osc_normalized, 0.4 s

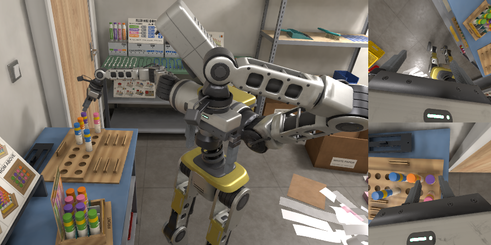R 195 -737 174, 45 -22 -87, -43 -90 0, 44. L 320 246 493, 0 0 -100, 0 -100 0, 110. Base. Camera 719 570 865, -60 -62 -50, -74 67 6

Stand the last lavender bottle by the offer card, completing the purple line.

[0.014, -0.008, -0.154, -0.010, -0.009, -0.014, 0.21, 0.000, 0.000, 0.000, 0.000, 0.000, 0.000, -1.00, 0.000, 0.000, 0.000]
